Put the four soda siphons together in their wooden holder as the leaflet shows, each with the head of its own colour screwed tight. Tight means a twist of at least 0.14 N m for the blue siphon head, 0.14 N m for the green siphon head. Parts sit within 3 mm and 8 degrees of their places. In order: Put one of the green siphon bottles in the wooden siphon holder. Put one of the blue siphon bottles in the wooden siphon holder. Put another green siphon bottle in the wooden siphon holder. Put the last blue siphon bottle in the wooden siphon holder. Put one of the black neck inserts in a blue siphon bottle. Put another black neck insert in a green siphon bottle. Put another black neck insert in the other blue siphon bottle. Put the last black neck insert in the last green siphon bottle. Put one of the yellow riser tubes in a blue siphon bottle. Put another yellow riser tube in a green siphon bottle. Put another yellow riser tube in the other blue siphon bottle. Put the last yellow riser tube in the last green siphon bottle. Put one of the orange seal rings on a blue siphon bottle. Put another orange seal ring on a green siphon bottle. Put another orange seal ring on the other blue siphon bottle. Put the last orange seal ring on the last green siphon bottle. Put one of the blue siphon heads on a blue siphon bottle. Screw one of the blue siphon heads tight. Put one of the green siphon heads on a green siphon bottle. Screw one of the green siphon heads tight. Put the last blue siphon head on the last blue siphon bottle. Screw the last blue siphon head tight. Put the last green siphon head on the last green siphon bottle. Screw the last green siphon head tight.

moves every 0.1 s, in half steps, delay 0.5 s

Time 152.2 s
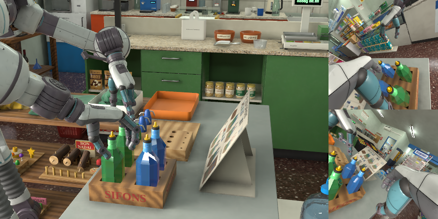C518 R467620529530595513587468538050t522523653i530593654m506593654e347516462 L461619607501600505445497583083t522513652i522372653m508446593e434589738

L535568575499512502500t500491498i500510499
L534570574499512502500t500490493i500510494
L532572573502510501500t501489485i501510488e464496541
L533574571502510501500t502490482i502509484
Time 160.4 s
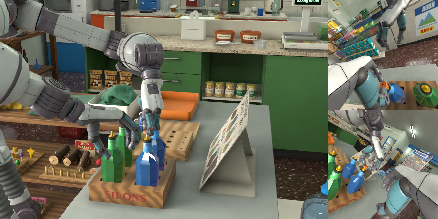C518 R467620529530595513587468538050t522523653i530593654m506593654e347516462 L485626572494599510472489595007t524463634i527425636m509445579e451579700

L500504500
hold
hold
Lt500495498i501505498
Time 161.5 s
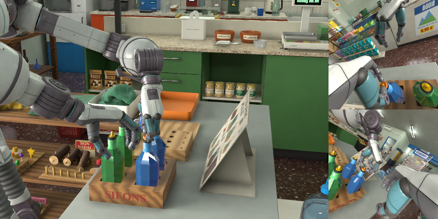C518 R467620529530595513587468538050t522523653i530593654m506593654e347516462 L485631571494599510472489595007t524463634i527425636m509445579e450581700

Li499493499m500501509
Lt500502500m500500506
L500496500t500499500m500499504
L500482500
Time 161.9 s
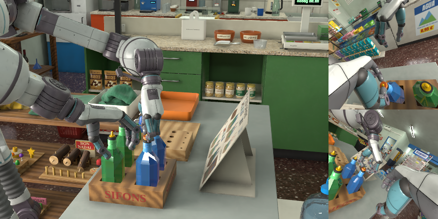C518 R467620529530595513587468538050t522523653i530593654m506593654e347516462 L485631571494599510472489595010t524465634i527423636m509445580e450581700

L500464504
L494454527
L487458554
L480476582
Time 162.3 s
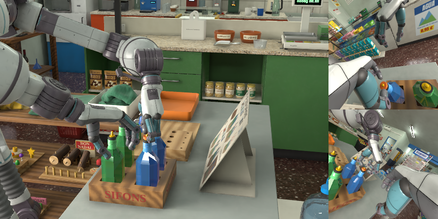C518 R467620529530595513587468538050t522523653i530593654m506593654e347516462 L485631571494599510472489595020t524471634i525414635m509446591e450581700

L479494600498500499500e477500599
L480510609
L483518608
L486528607
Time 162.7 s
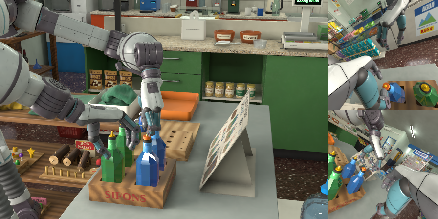C518 R467620529530595513587468538050t522523653i530593654m506593654e347516462 L484624573494599510472489595019t524470634i525414635m509446593e451578702

L490532605500500500500
L493538604e448508593
L496542602e448506585
L500548600e445508579
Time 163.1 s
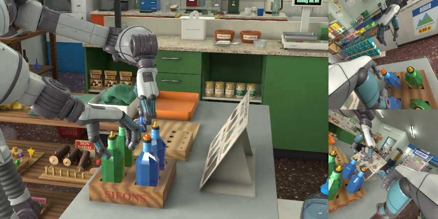C518 R467620529530595513587468538050t522523653i530593654m506593654e347516462 L480622592496600509472490596019t524470634i525414635m509446593e446578721

L504556598500500500500e444512573
L508556595e444508566
L509560594e445510560
L512562589500500500500e448508552
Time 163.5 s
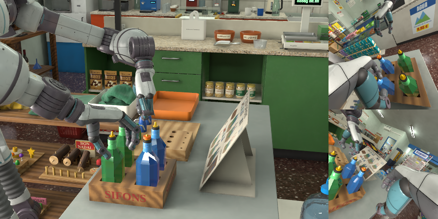C518 R467620529530595513587468538050t522523653i530593654m506593654e347516462 L478628614497600508472491596019t524470634i525414635m509446593e436581741

L513570587
L515568583498500499500
L518570583
L516574579
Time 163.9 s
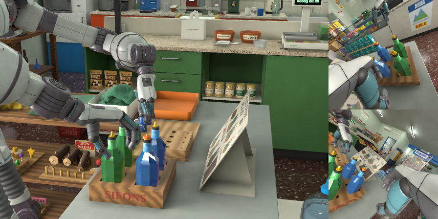C518 R467620529530595513587468538050t522523653i530593654m506593654e347516462 L478639635497600508472491596019t524470634i525414635m509446593e424583757

L517576570
L513572554
L510562537499500497500e485512505
L506546520
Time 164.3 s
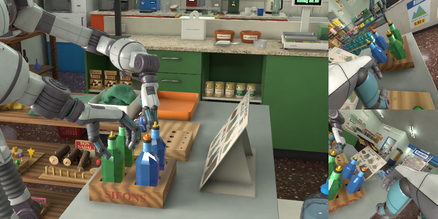C518 R467620529530595513587468538050t522523653i530593654m506593654e346516462 L481652653497600507472492596019t524470634i525414635m509446593e414585766

L502532508
L497518501
hold
hold
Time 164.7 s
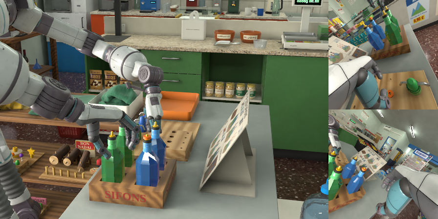C518 R467620529530595513587468538050t522523653i530593654m506593654e347516462 L484668667497600507472493596019t524470634i525414635m509446593e407589770

hold
L501512498
L501524498
L500532500
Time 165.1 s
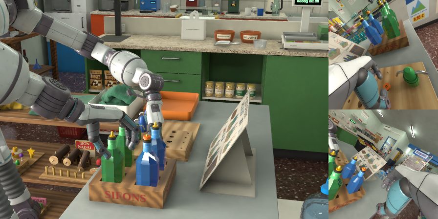C518 R467620529530595513587468538050t522523653i530593654m506593654e347516462 L485675670498600506472494596019t524470634i525414635m509446593e406591770

L500530500
L498524499
L498516499
hold
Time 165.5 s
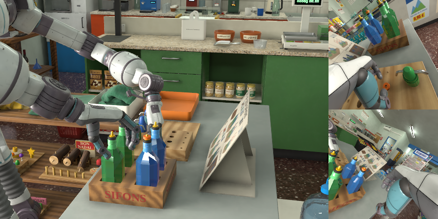C518 R467620529530595513587468538050t522523653i530593654m506593654e347516462 L485677670498600506472493596019t524470634i525414635m509446593e406591770

hold
hold
Li500499502
Lt500498500i500500502
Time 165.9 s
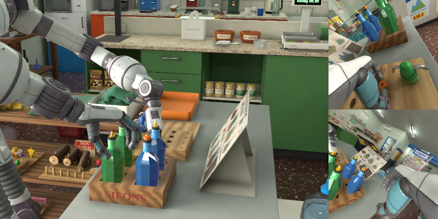C518 R467620529530595513587468538050t522523653i530593654m506593654e347516462 L485682670498600506472494596019t524470634i525414635m509446593e405594768

Lt500495500i500504501
L501504503i500504501
Li501505500
Lt500498499i501505500
Lt500498500i501505501
Lt500498500i500504501
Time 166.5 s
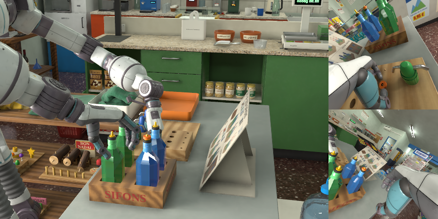C518 R467620529530595513587468538050t522523653i530593654m506593654e347516462 L485682669498600506472494596018t524469634i526415635m509446593e405594768

Lt500498500i500504501
Lt499500500i500505500
Lt500502500i501505500
Lt500499499i500501499
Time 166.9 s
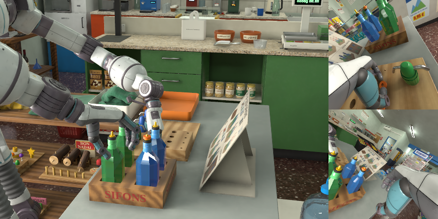C518 R467620529530595513587468538050t522523653i530593654m506593654e347516462 L485682669498600506472494596011t524465633i526420635m509446593e405594768

Lt500496498i500502498m500500498
L498502503m500501496
L499484502t501496499
L500462500m500500496
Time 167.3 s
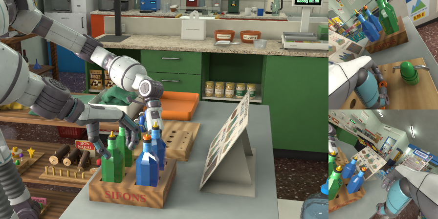C518 R467620529530595513587468538050t522523653i530593654m506593654e347516462 L485682669498600506472494596008t524464634i526424636m509446593e405594768

L499430490502500501500i501504499m500500496
L492410476t500496499m500500496e515464510
L486404458i501505499m500500496e523464505
L482408443501500503500t500494498i500506498m500500496e527470496
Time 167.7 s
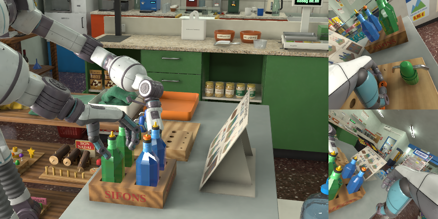C518 R467620529530595513587468538050t522523653i530593654m506593654e347516462 L485682670498600506472494596007t524463633i526424635m509446590e405594768

L478418431i501506498
L479418425502500501500m500499497
L474426419
L475426417502500501500
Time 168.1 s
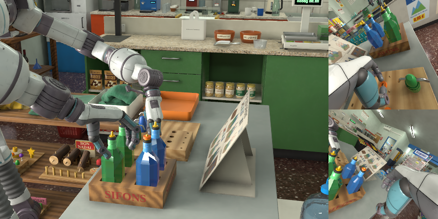C518 R467620529530595513587468538050t522523653i530593654m506593654e347516462 L484667667498600507472493596007t524462633i527424635m509446585e407589770

L474430414501500503500m500499499
L474434414e552484455
L473438412
L470440410502500501500
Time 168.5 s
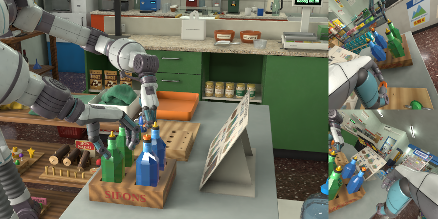C518 R467620529530595513587468538050t522523653i530593654m506593654e347516462 L480650652497600508472492596007t524462633i527425636m509445580e413585768

L469444407
L469448404
L470454402
L469460400502502501500e552488415
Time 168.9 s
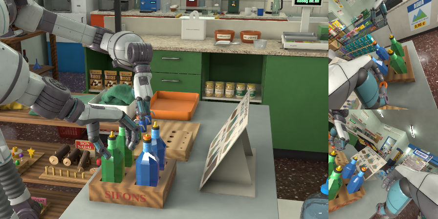C518 R467620529530595512587468538050t522523653i530593654m506593654e347516462 L474635635496600509472491595007t524462633i527425636m509444579e423582759

L469468397e550486411
L467472396
L466484397501500503500
L468490401
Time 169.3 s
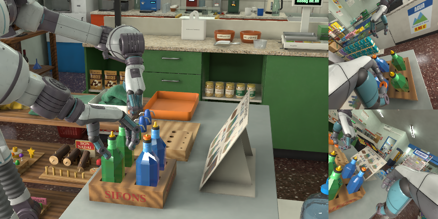C518 R467620529530595512587468538050t522523653i530593654m506593654e347516462 L468624615496599510472490595007t524462633i527425636m509444579e434580746

L475508417
L481526438
L490532467
L495528490
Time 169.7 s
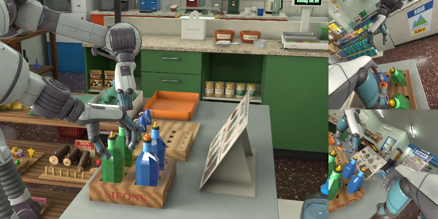C518 R467620529530595512587468538050t522523653i530593654m506593654e347516462 L461617594495599511473488595007t524462633i527425636m509444579e444578727

hold
L499506502
hold
hold
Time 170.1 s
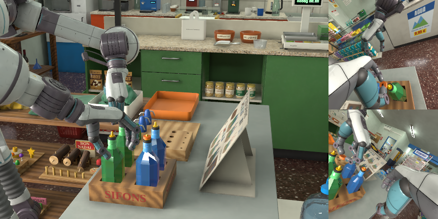C518 R467620529530595513587468538050t522523653i530593654m506593654e347516462 L456620578494599512473487595007t524462633i527425636m509444579e449580711

L500510500497500501500
L500520500495498504500
L501524503t502494498
L502518501497500501500
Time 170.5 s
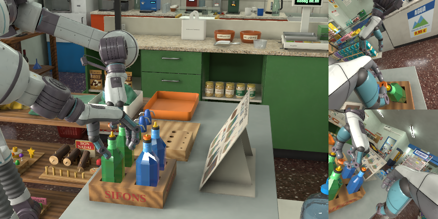C518 R467620530530595512587468538050t522523653i530593654m506593654e347516462 L456623578494599511473488595007t524462633i527425636m509444579e448582709

L500516500
L498516499
L500516500
L500518500e499500502
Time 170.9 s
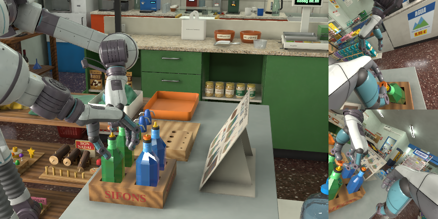C518 R467620529530595513587468538050t522523653i530593654m506593654e347516462 L456625577492599509472489595007t524462633i527425636m509444579e447584710

Le500498500
hold
L500500500
hold
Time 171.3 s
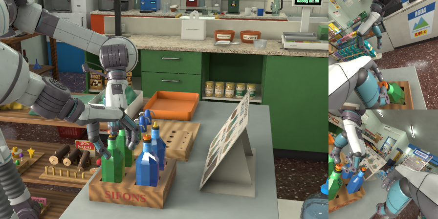C518 R467620529530595513587468538050t522523653i530593654m506593654e347516462 L456629577493599508472490596007t525462634i527425636m509444579e446587711

hold
Lt500495498i500505498
Lt500498499i500502499
Lt500501500i500499500
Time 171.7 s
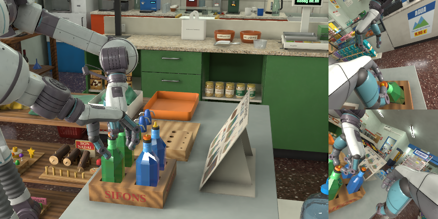C518 R467620529530595513587468538050t522523653i530593654m506593654e347516462 L456631578493599508472490596007t525462634i527425636m509444579e445587711

hold
Lt500501500i500498500
Lt500502500
Lt499504500i499494500m500501506
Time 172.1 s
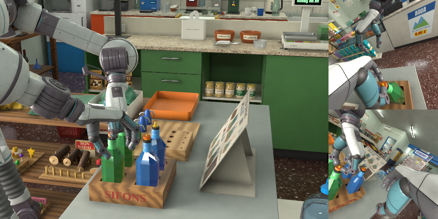C518 R467620529530595513587468538050t522523653i530593654m506593654e347516462 L456631578493599508472490596007t525462634i527425636m509444579e445587711

Lt500507501i499492500m500500507
Lt500506500i499492499m500500507
Lt499503499m500500507
Lm500501506
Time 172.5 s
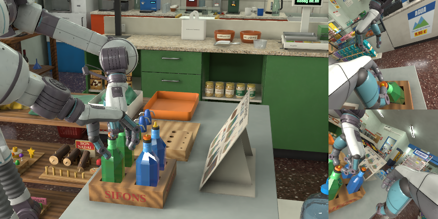C518 R467620529530595513587468538050t522523653i530593654m506593654e347516462 L456631578493599508472490596009t525463634i527423636m509444579e445587711

Lm500501504
L500496500m500500502
L500482500
L502464504
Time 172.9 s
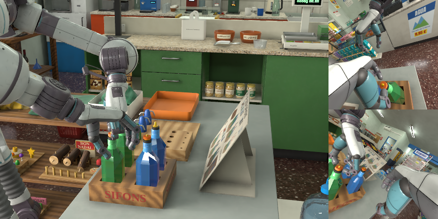C518 R467620529530595513587468538050t522523653i530593654m506593654e347516462 L456631578493599508472490596020t525470634i526415635m509445587e445587711

L507454526
L514456552
L525470580
L530486598500500500500
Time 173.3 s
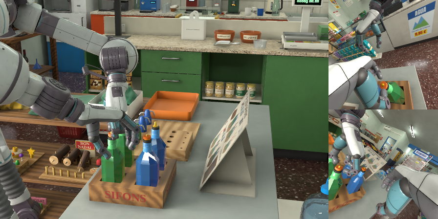C518 R467620529530595513587468538050t522523653i530593654m506593654e347516462 L456630578493599508472490596020t524470633i525414635m509446592e445587711

L532502606500500500500
L532510606e463488595
L531516603501500498500
L531520603
